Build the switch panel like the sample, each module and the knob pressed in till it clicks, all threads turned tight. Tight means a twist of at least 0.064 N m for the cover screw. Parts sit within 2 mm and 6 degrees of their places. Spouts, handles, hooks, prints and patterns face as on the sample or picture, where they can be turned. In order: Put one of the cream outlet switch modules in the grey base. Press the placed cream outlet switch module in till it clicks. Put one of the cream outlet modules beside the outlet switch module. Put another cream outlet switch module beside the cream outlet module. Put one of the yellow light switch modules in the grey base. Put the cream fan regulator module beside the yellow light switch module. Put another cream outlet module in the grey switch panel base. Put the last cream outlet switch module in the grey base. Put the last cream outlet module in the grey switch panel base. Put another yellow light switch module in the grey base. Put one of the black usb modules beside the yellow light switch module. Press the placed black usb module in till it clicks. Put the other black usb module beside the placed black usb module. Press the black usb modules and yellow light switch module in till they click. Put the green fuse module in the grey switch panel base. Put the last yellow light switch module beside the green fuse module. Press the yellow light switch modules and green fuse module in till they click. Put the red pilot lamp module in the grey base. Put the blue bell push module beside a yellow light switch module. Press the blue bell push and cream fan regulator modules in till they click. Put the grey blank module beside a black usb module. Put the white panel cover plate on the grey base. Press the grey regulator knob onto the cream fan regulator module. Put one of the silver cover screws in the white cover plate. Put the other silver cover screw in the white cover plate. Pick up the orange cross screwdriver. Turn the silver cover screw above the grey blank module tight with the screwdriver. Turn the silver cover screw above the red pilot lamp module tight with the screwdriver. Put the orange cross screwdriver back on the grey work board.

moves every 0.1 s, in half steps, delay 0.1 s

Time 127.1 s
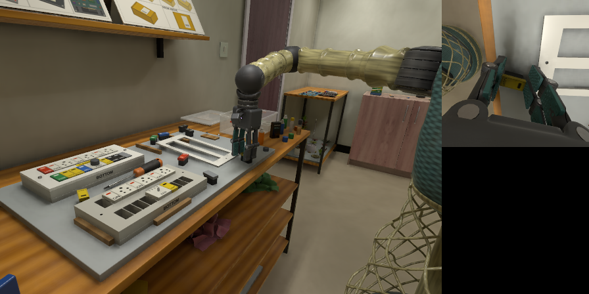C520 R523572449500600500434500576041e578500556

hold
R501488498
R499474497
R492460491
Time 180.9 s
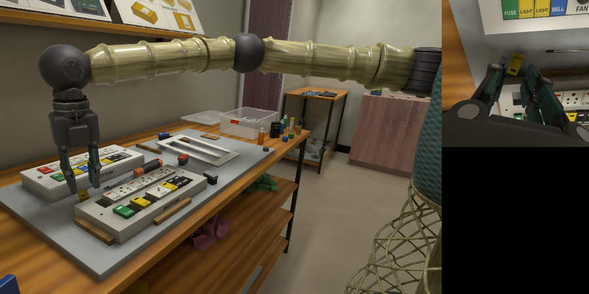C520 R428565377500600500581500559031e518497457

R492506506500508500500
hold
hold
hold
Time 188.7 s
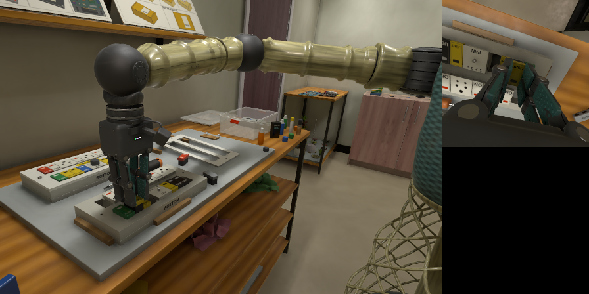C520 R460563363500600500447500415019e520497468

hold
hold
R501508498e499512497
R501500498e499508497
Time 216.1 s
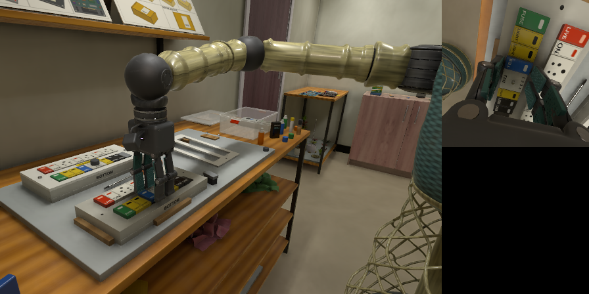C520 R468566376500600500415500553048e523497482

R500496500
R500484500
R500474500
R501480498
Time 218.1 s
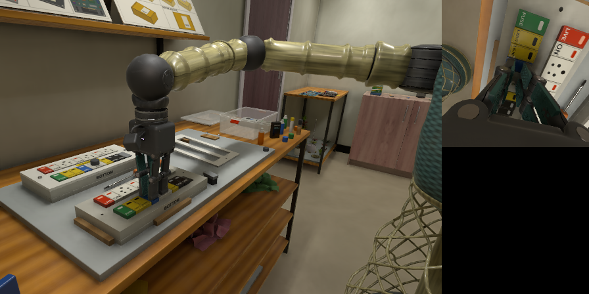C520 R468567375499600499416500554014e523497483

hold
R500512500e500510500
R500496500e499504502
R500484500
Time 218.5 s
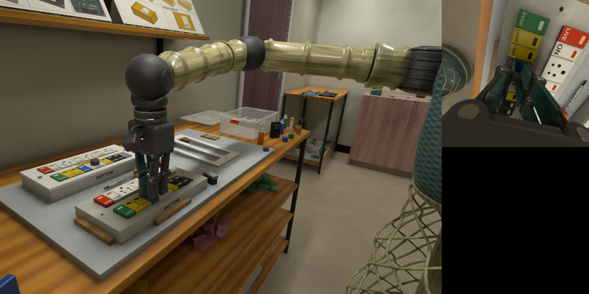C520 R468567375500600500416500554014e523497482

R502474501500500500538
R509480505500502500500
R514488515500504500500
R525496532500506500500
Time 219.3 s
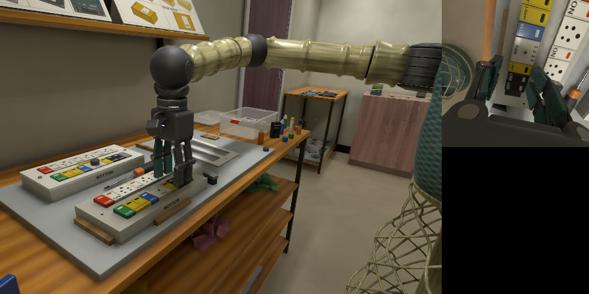C520 R478562388499600500420500560052e528495495

R565500575501510498500
R564500573501510498500
R562500572501510498500
R551508560501510498500
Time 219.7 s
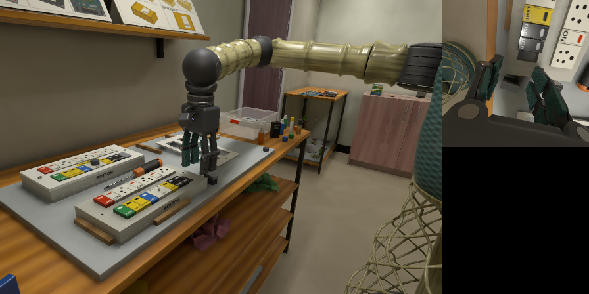C520 R492562404499600500425500566052e537495514

R539516547501510498500e533512547
R526518530501508498500e522514529
R517514518501506498500
R510504508
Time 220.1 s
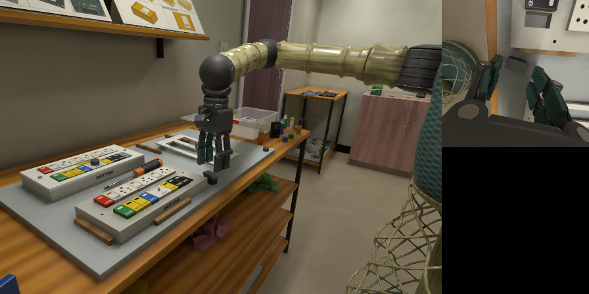C520 R499566413500600499429500571052e545496525

hold
hold
hold
hold
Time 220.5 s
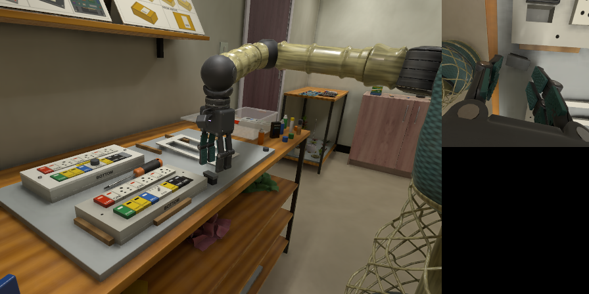C520 R500566414500600500430500571052e546497526

R500500500
R502504501
R504510501
R504516501
R502520501
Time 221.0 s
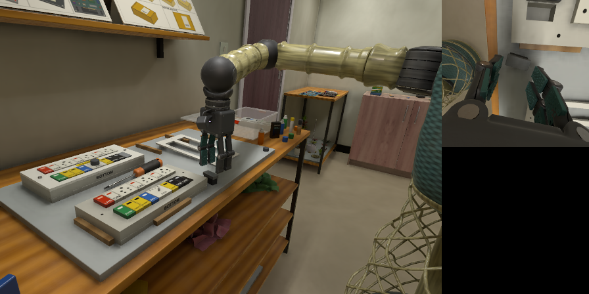C520 R500567415500600500430500571052e546497526

R500520500
R501514498
R501508498
hold
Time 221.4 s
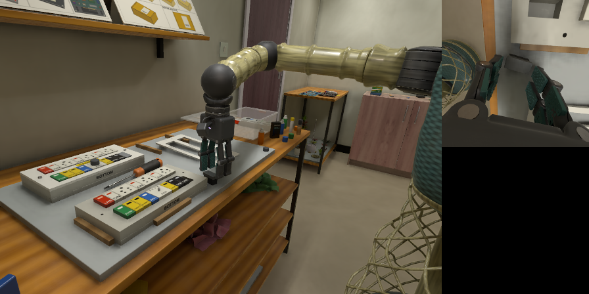C520 R500571415500600500430500571052e545498526

hold
R502500501502500501479
hold
hold
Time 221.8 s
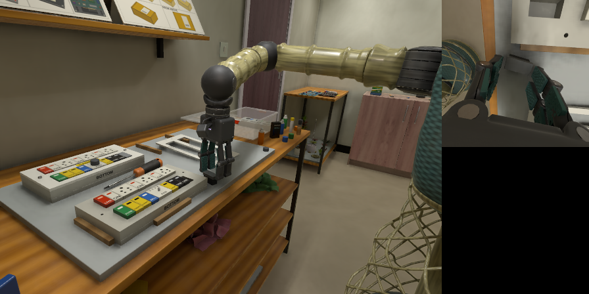C520 R501572415500600500430500571051e545498526

hold
hold
hold
R501486498
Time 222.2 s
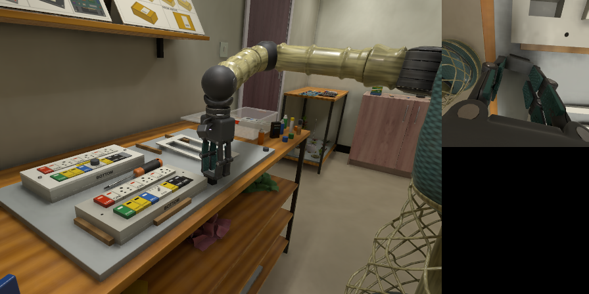C520 R501572415500600500430500571041e545498525

R501474498
R500460500
R495450496500498500500
R467444474500488500500e481484475
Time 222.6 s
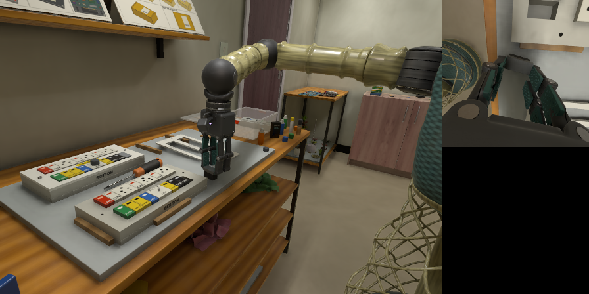C520 R501567415500600500430500571041e546496526

R436450451500476500500
R428484444500470500500
R436512451500470500500
R464520471499482502500
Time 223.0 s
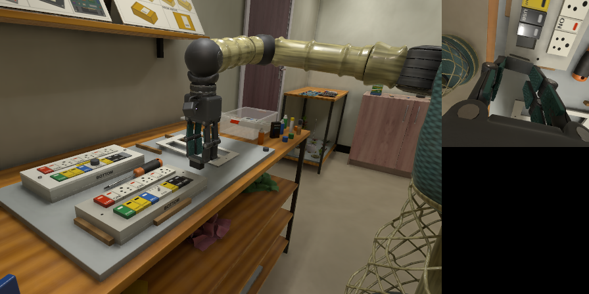C520 R489558406500600500420500560041e539493516

R487516489
hold
hold
hold
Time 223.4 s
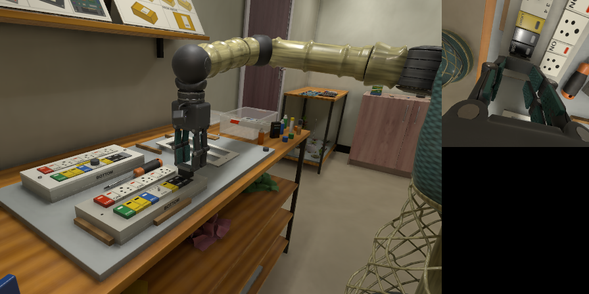C520 R485561403500600500415500553041e536494512

hold
hold
R500504500
R500508500
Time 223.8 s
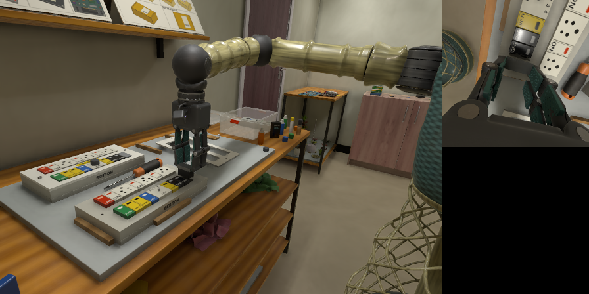C520 R485561403500600500415500553041e536494512

R500510500
R500512500
R503516499
R503518499
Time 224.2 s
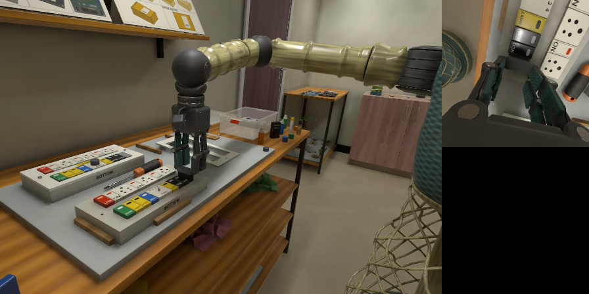C520 R484564403500600500415500553041e536495512

R500512500
R500506500
hold
hold
R500514500e499512497
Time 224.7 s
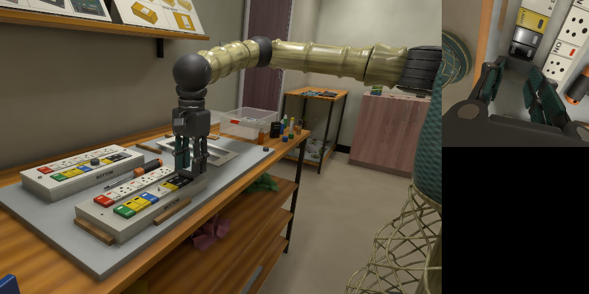C520 R485565403499600500415500553041e536495512

R500526500e498520499
R501534498
R500534500
R500532500
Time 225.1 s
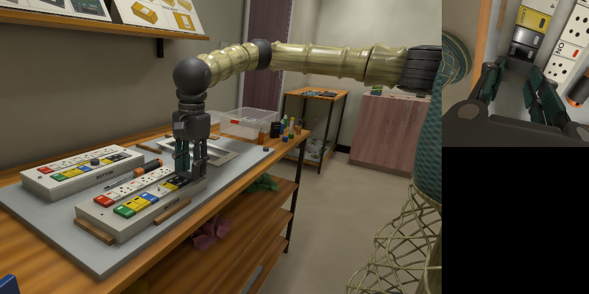C520 R485568403499600499415500553041e536497512

R500528500
hold
hold
R500514500
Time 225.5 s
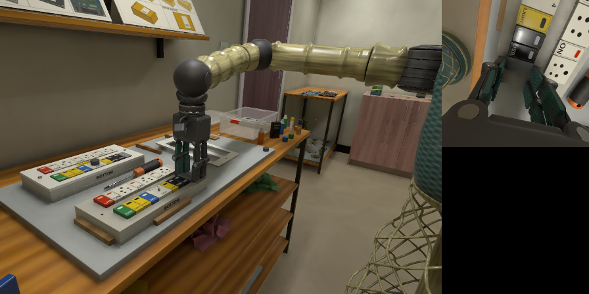C520 R485568403499600499415499553041e536498512

R500502500501500498510
R500498500501500498507
hold
hold
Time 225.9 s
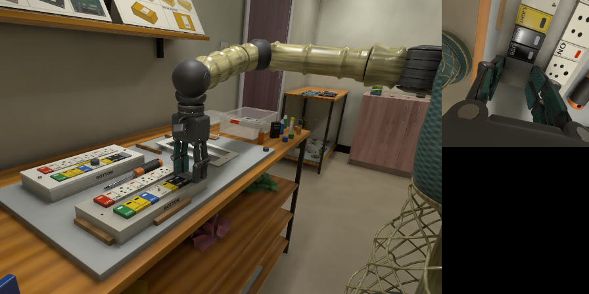C520 R484569403500600500415500553048e536498512

R501496498
R500488500
R500480500500498500490
R501480504500492500500
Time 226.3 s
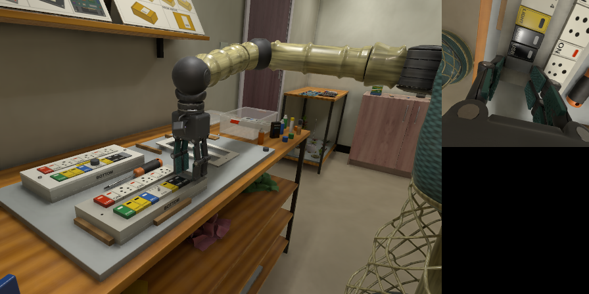C520 R484567403500600500415500553045e536497512

R502486511502484501500
R505494523503474499500
R507498534501466498500
R508500545501464498500
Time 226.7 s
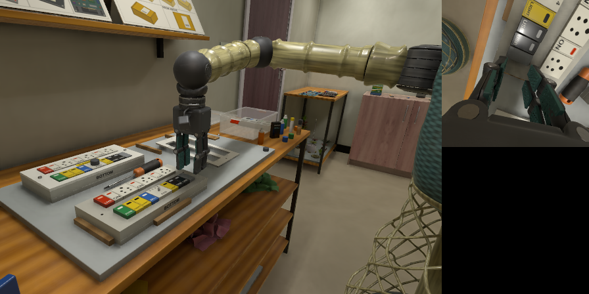C520 R485564407500600501408500540038e537495514

R509500554503462499500e528504541
R508498556503462499500e531508544
R508498556503464499500
R509496554502464501500
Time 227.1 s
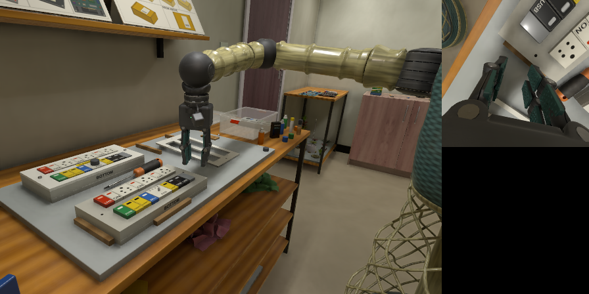C520 R487564419500600502401500512038e543496522

R511500554502464501500
R510500556503462499500
R508500556503462499500
R508500556503464499500
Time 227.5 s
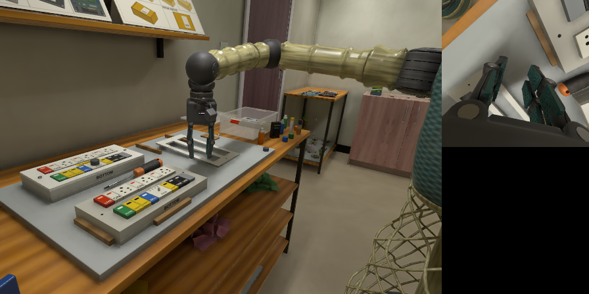C520 R489564431499600503401500483038e550496531

R508500556502464501500
R510500556502464501500
R511498554503464499500
R508498556503462499500
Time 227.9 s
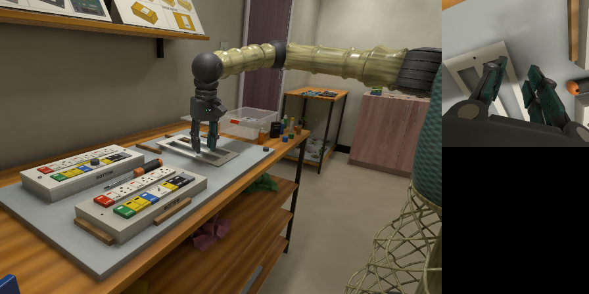C520 R491564444498600504410500457038e558496540

R508500556500462500500
R509504554500464500500
R510508552502464501500
R507518542502464501500
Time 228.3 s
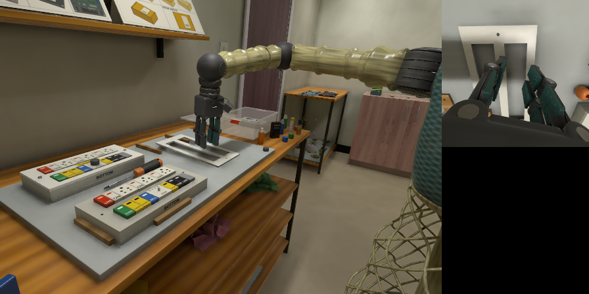C520 R492565456497600504426500433038e567497548

R505524534502464501500
R503520522502470501500
R504512514502480501500
R502506505500490500500
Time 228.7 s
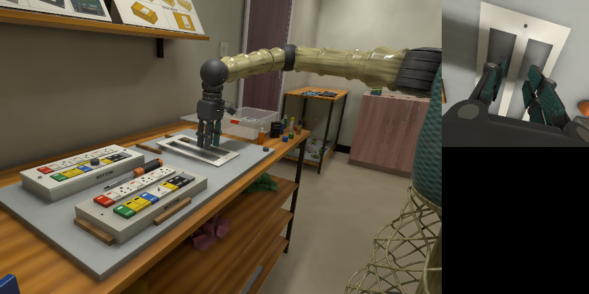C520 R493569463495600504444500417038e573499552

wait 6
R501498498
hold
hold
R501500498
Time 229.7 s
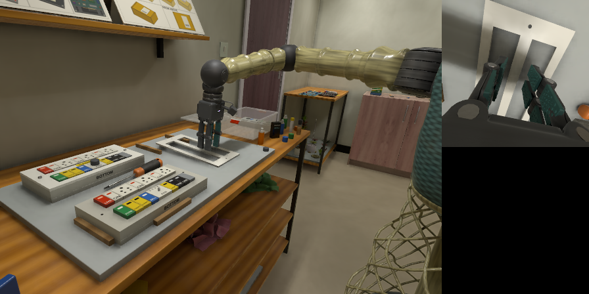C520 R493570463495600504446500416038e574499552

hold
R501506498499500502500
R502512501
R502518501
R500518500
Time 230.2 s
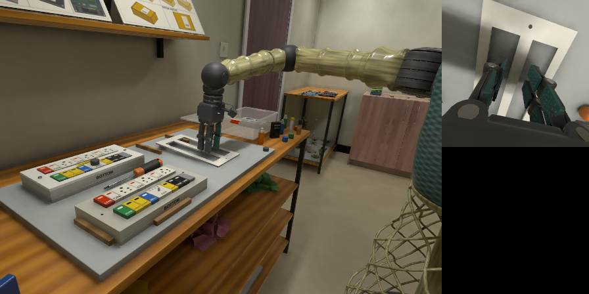C520 R494572463494600503446500416038e574499553

R501514498
R501508498
hold
hold
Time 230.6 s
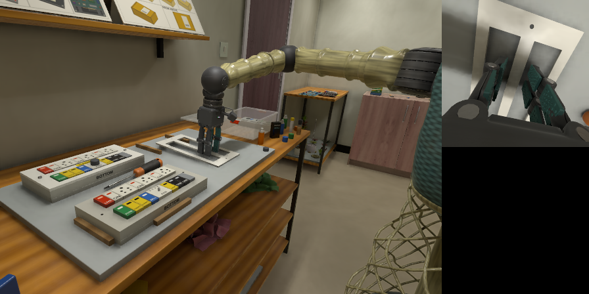C520 R493575463494600503446500416038e574500552

R501500498500500500472
hold
hold
hold
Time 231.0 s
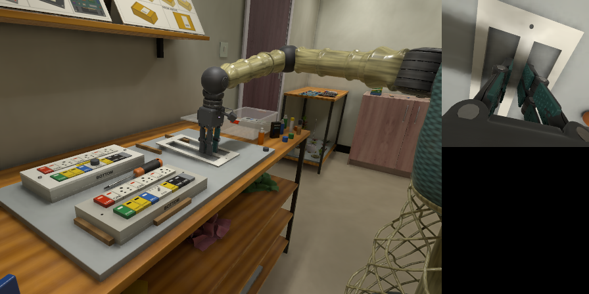C520 R493575463494600503446500416020e574500552

hold
hold
R500486500
R501474498
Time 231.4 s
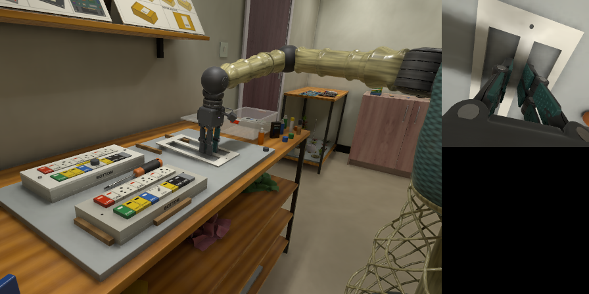C520 R493574463494600503446500416019e574500553

R497458490500508500500
R492448480500516500500
R486450461500526500500
R478458446500534500500
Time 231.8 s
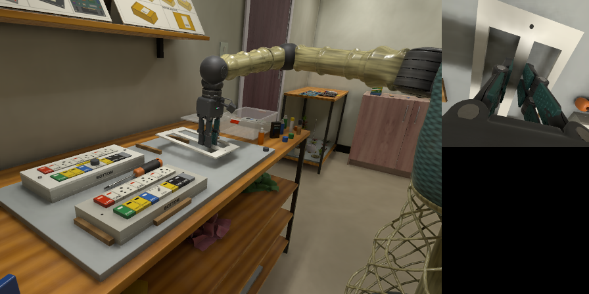C520 R492565460495600503439499420019e573498552

R471476429501536498500
R466492419500536500500e431494441
R466500414500536500500
R466500414497536501500
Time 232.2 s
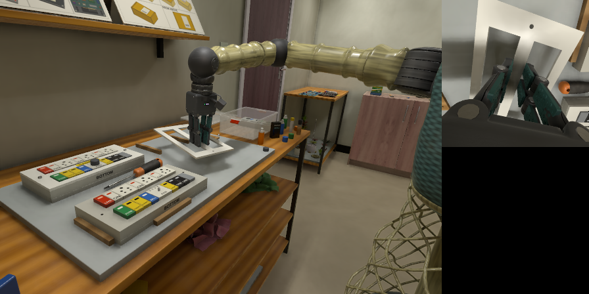C520 R486561444497600504420500440019e560495541

R466498414497538501500
R466498414500538500500
R466500414500536500500
R466500414497536501500
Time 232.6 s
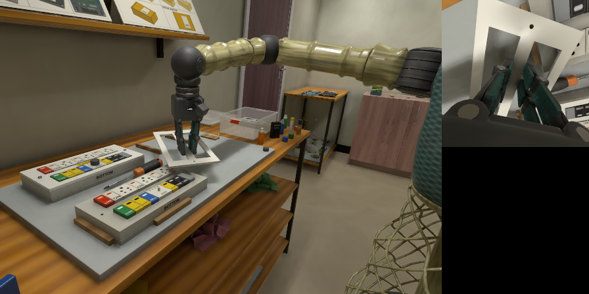C520 R478561426499600504406501466019e546493526

R465498416497536501500e452502429
R466498414499536502500e454504425
R466500414499536502500
R466498414497536501500
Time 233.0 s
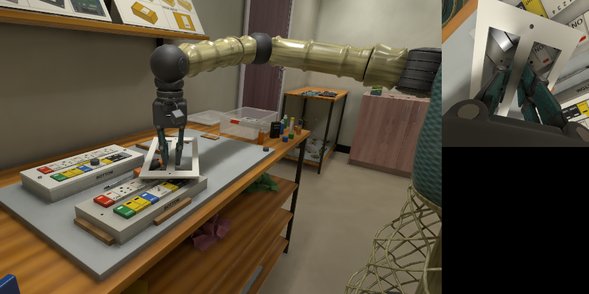C520 R470562407500600503400500493019e535492509

R466496414497538501500
R466498414499538502500
R465498416499536502500
R468500419499536502500
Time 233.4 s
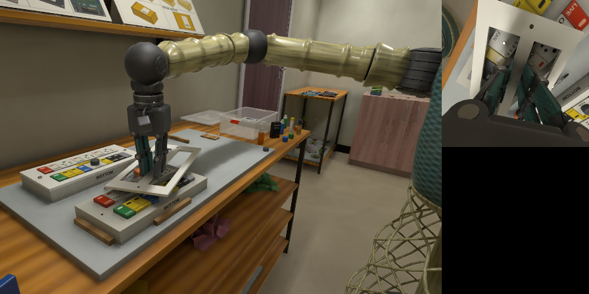C520 R463562388501600502402501522019e527492491

R474506434499536502500
R479514449497534503500e483516450
R486514466497528503500
R492510480499520502500
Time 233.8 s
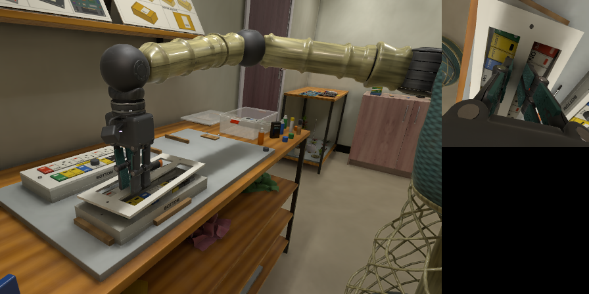C520 R457564374501600500412501547019e522493476

R497506490500510500500
R499502497500504500500
hold
hold
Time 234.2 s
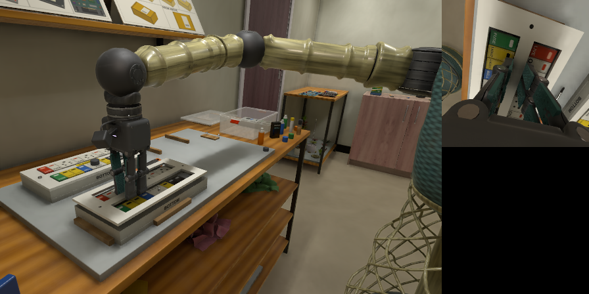C520 R456565373500600500416500554019e521494474

hold
hold
R502500501
R501502503
R501504503
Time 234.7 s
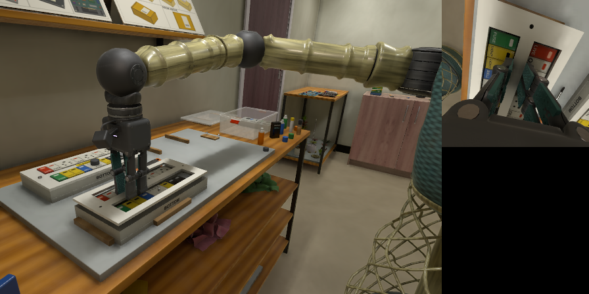C520 R456565373500600500415500553019e521494474

R502506501
R501504498
R501502498
hold
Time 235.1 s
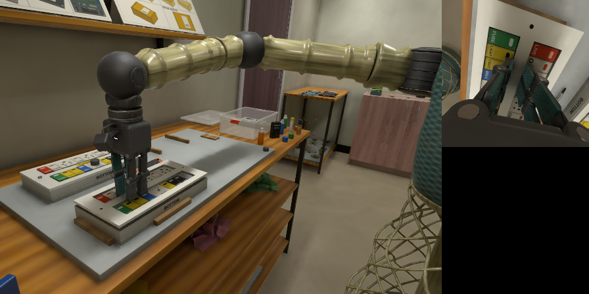C520 R456566373500600500415500553019e521495474

hold
R500500500
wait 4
R502500501
hold
hold
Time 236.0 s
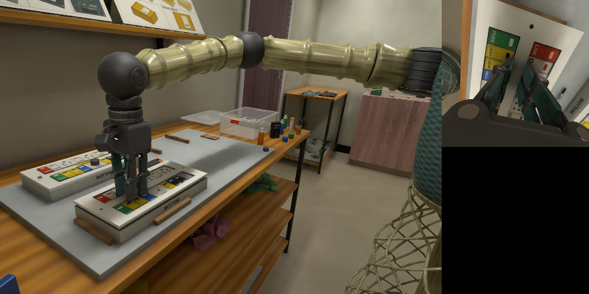C520 R457566373500600500415500553019e521495474

R500500500
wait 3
R500500500500498500510
R500500500500498500505
hold
hold
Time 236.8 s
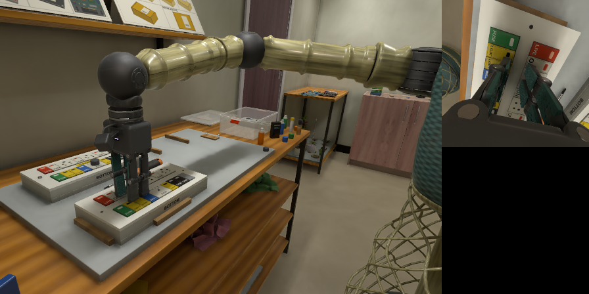C520 R457566373500600500415500553028e521495474

R500494500
R500482500
R505478504500500500511
R511482510
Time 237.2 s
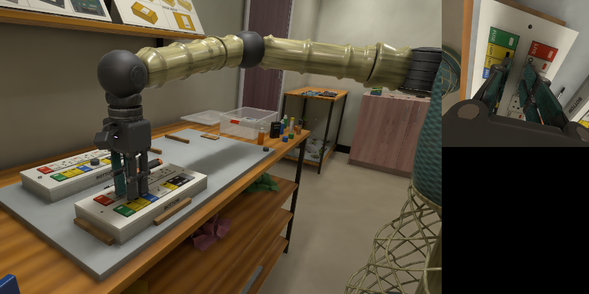C520 R456565373500600500415500553025e521494474

R521490524
R535496539
R548498557
R559498569
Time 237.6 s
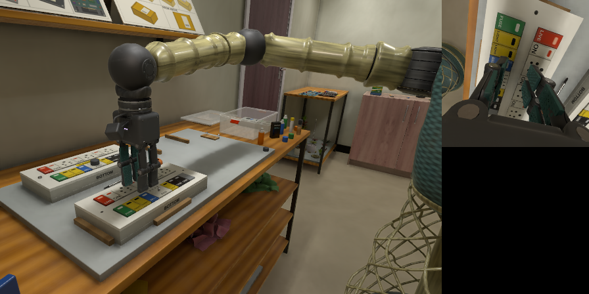C520 R461563379500600500415500553036e523492482

R565498577e535500590
R568498580501502498500e539506591
R568498578
R568498578
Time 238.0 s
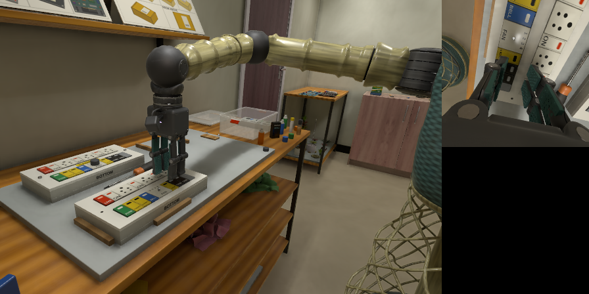C520 R475562395500600500415500553036e531492501

R568500578
R566498580
R566500580
R568500578e561512580
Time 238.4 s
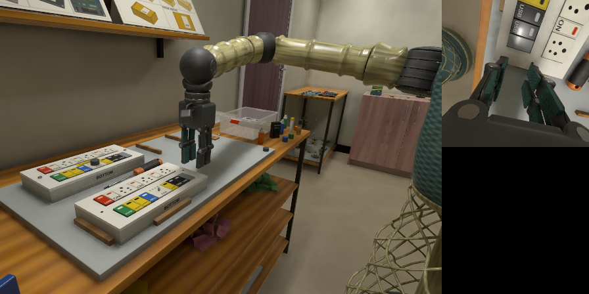C520 R489562412499600500415500553036e542491520

R568498578
R567498578
R566498580
R568500578
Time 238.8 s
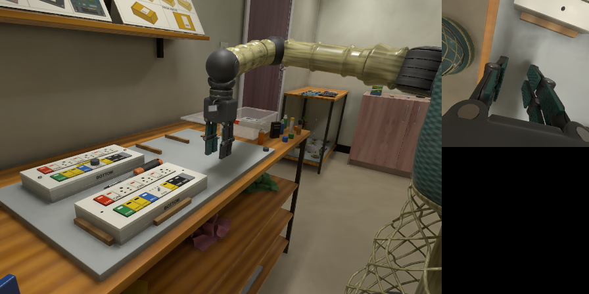C520 R504562430500600499415500553036e557493538

R570500581
R568498580
R566498580e594526564
R567500578
